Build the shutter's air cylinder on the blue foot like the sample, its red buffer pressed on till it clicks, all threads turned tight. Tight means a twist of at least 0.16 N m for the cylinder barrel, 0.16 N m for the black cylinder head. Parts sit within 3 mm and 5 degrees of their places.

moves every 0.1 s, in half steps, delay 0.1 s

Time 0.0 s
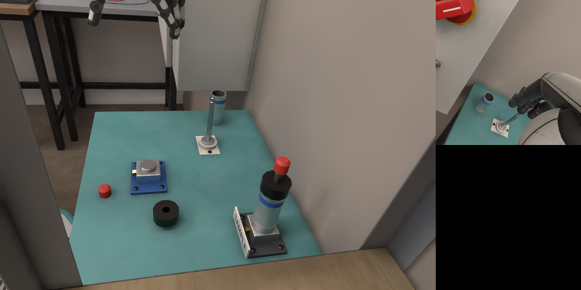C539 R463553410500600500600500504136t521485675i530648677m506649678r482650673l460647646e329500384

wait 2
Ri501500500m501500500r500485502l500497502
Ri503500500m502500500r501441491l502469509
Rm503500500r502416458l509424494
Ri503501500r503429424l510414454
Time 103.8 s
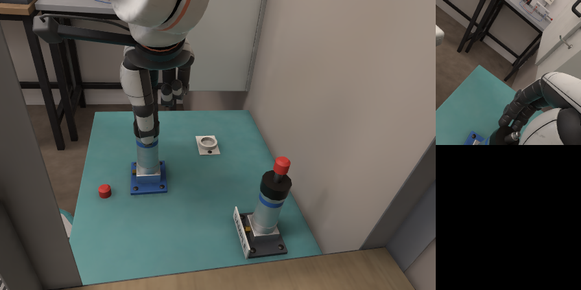C539 R477583362500600500479500598041t521534677i534597678m509597678r486557594l470555584e393514369

R498498499500504500500t501512497i500497499m500497498r500500497l500501498
R498498499500514500500t502520495i499494498m499493497r500500496l501500496
R497498501500530500500t502519495i499493498r500500496l501501496
R497496501500554500500t502519495i499492498m499491497r500500496l501501496
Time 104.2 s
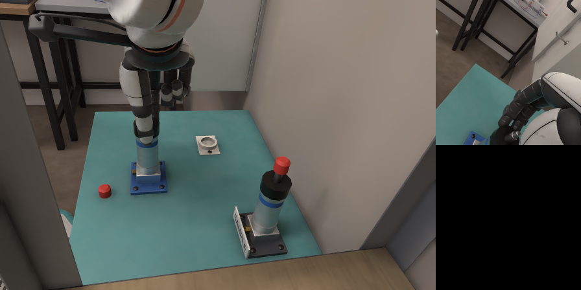C539 R477583361500600500487500599038t521537676i534596677m509597677r486557591l470556581e392513369

R497496501501574498500t502520495m500491497r500500496l501501496
R497496503502584496500r500500496
R497496503500590496500i499492498r500501496l500501497
R497496503499592497500r500501496l500501497
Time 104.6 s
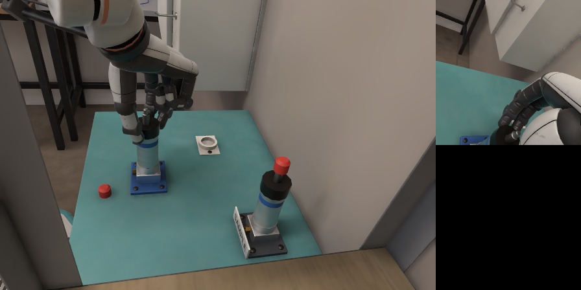C539 R477583362498600500542501591037t521537676i534596677m509596677r486557586l470557577e379506372

R497496501500584496500
R497496501500580496500t503518496r499501496l500501497
R497496501498570495500
R497496501497560497500
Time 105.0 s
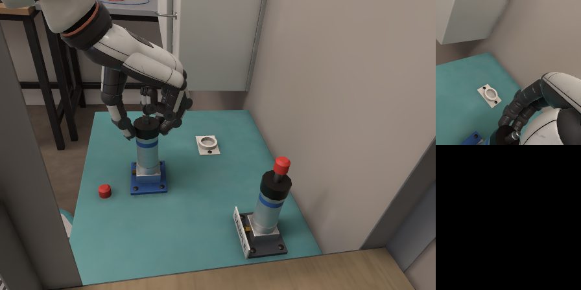C539 R477583362498600501587501549037t521537676i534596677m509596677r486558581l470559573e361500381

R497496501499554497500i499493499r500502499l500501499
R497496501499552497500
R497496501496552498500
R499498502496548498500t502516496r499502499
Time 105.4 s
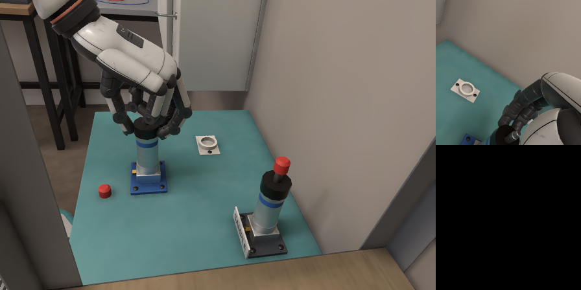C539 R477583362499600501600501504037t521538676i534596678m509597677r486560580l469560572e348498387

R499498502498546499500t501515497m500492498
R499498502498546499500t501514497i499494498
R499498502498546499500
R497498501497546501500t502514497m500493498
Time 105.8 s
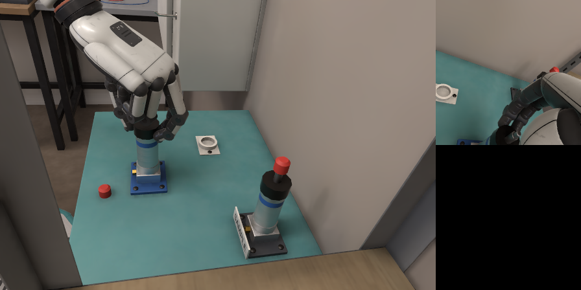C539 R477583362500600501596500474038t520537676i534596677m509597677r485561579l469560572e345498388

R497498501499548502500
R500498500499548502500t502513497
R500498500497550501500
R500498500497562501500
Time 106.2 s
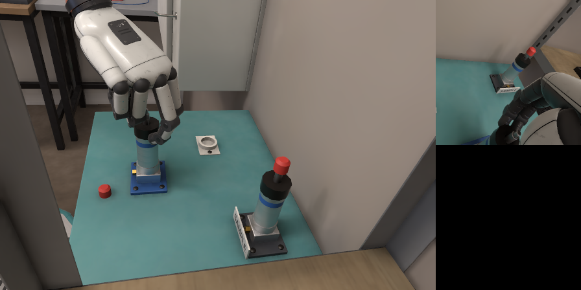C539 R477583362500600501577500437038t521537676i534596677m509597678r485561579l469560572e347498388

R500498500499574502500
R500498500499582502500
R500498500499592502500
R500498500498596504500
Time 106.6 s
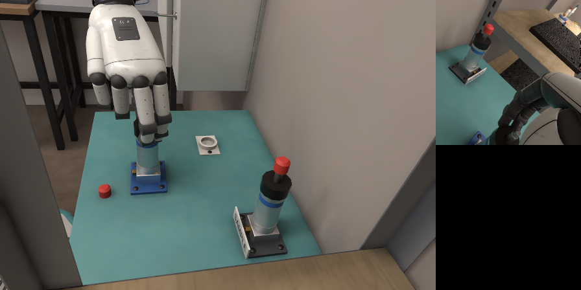C539 R477582362501600501535500406038t521537676i534596677m509597678r485561579l469560572e356499388

R500498500500598504500
R501498498500596504500
R499498497501592503500
R499498497501590503500
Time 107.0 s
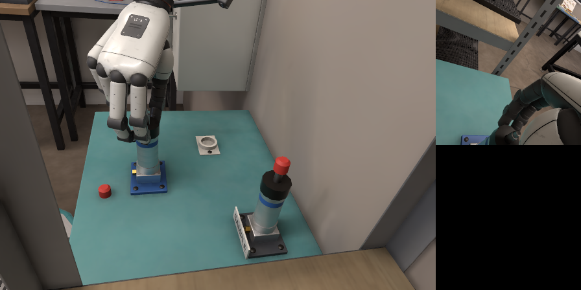C539 R478582362501600499463500407038t521537676i534596677m509597677r485561579l469560572e379504389

R498498499503582503500
R498498499503576503500
R498498499501566503500
R498498499502538501500
